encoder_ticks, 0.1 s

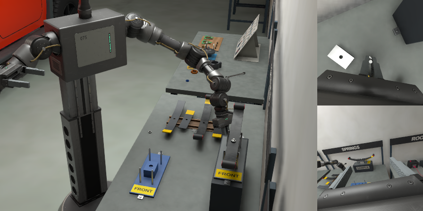R joints 10 59 54 125 -72 21 -94, 435 -428 574, 75 66 -7, 66 -75 6, 110. L joints 51 46 -64 65 -50 -23 -92, 625 446 49, 38 -1 -92, -4 -100 0, 8. Torso joints 922. Camera 1709 -863 1169, -69 54 -49, 62 78 0
2157,2715,2658,3471,1226,2292,984,110,2624,2570,1314,2786,1484,1788,1002,8,922

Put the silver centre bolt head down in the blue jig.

2157,2715,2659,3471,1225,2292,984,110,2633,2581,1320,2810,1462,1781,1019,0,922
